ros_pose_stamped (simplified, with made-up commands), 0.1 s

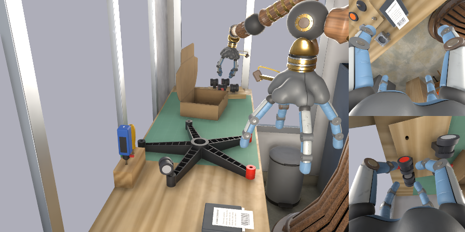R 467 -888 909, 17 1 -98, 79 60 14, 72, tips 0 -46 179, 46 0 178, 0 46 179, -46 0 179. L 450 523 1126, 0 0 -100, 0 -100 0, 195, tips 0 110 179, 110 0 179, 0 -110 179, -110 0 179. Base. Camera 687 1234 1491, 6 -92 -39, -100 -5 -2
right_pose: {position: {x: 0.4668, y: -0.8884, z: 0.9087}, orientation: {x: 0.446, y: 0.891, z: 0.043, w: 0.076}}
right_gripper: {position: 0.0722}
right_thumb: {thumb_x: 0.0000, thumb_y: -0.0461, thumb_z: 0.1786}
right_index: {index_x: 0.0456, index_y: -0.0003, index_z: 0.1785}
right_middle: {middle_x: -0.0002, middle_y: 0.0458, middle_z: 0.1789}
right_ring: {ring_x: -0.0462, ring_y: 0.0003, ring_z: 0.1789}
left_pose: {position: {x: 0.4502, y: 0.5234, z: 1.1265}, orientation: {x: -1.000, y: 0.000, z: 0.001, w: 0.000}}
left_gripper: {position: 0.1954}
left_thumb: {thumb_x: 0.0000, thumb_y: 0.1097, thumb_z: 0.1789}
left_index: {index_x: 0.1097, index_y: 0.0000, index_z: 0.1788}
left_middle: {middle_x: 0.0000, middle_y: -0.1098, middle_z: 0.1788}
left_ring: {ring_x: -0.1098, ring_y: 0.0000, ring_z: 0.1788}
base: {forward: 0.0000, left: 0.0000, turn_left: 0.000}

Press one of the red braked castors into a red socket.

right_pose: {position: {x: 0.4684, y: -0.8888, z: 0.8863}, orientation: {x: 0.449, y: 0.889, z: 0.042, w: 0.076}}
right_gripper: {position: 0.0721}
right_thumb: {thumb_x: 0.0000, thumb_y: -0.0456, thumb_z: 0.1788}
right_index: {index_x: 0.0462, index_y: -0.0005, index_z: 0.1784}
right_middle: {middle_x: -0.0003, middle_y: 0.0465, middle_z: 0.1788}
right_ring: {ring_x: -0.0460, ring_y: -0.0001, ring_z: 0.1790}
left_pose: {position: {x: 0.4504, y: 0.5231, z: 1.1266}, orientation: {x: -1.000, y: 0.000, z: 0.001, w: 0.001}}
base: {forward: 0.0000, left: 0.0001, turn_left: 0.000}
